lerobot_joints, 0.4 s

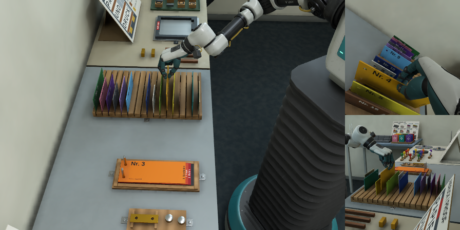R joints -26 63 109 14 -45 72, 406 -495 945, 17 0 -98, 86 -50 15, 0, tips 15 41 124, 24 53 125, 6 54 125, -9 40 59, -21 40 53. Torso joints 439. Base. Camera 874 447 1853, -31 -60 -74, -89 46 0
{"j1.pos": -25.6, "j2.pos": 62.6, "j3.pos": 109.1, "j4.pos": 13.6, "j5.pos": -45.4, "j6.pos": 71.9, "grip.pos": 0, "thumb_x.pos": 14.6, "thumb_y.pos": 40.7, "thumb_z.pos": 123.7, "index_x.pos": 23.6, "index_y.pos": 53.3, "index_z.pos": 125.4, "middle_x.pos": 5.6, "middle_y.pos": 53.8, "middle_z.pos": 124.5, "ring_x.pos": -9.5, "ring_y.pos": 40.0, "ring_z.pos": 58.8, "little_x.pos": -21.2, "little_y.pos": 40.2, "little_z.pos": 53.3, "t1.pos": 438.5, "forward.pos": 0.0, "left.pos": 0.0, "turn_left.pos": 0.0}

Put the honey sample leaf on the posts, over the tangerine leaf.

{"j1.pos": 0.1, "j2.pos": 41.6, "j3.pos": 114.2, "j4.pos": 17.4, "j5.pos": -79.9, "j6.pos": 51.2, "grip.pos": 0, "thumb_x.pos": 16.8, "thumb_y.pos": 58.5, "thumb_z.pos": 116.5, "index_x.pos": 21.6, "index_y.pos": 44.0, "index_z.pos": 121.5, "middle_x.pos": 6.0, "middle_y.pos": 46.4, "middle_z.pos": 121.0, "ring_x.pos": -9.5, "ring_y.pos": 41.0, "ring_z.pos": 57.2, "little_x.pos": -21.3, "little_y.pos": 41.5, "little_z.pos": 51.3, "t1.pos": 438.5, "forward.pos": 0.0, "left.pos": 0.0, "turn_left.pos": 0.0}
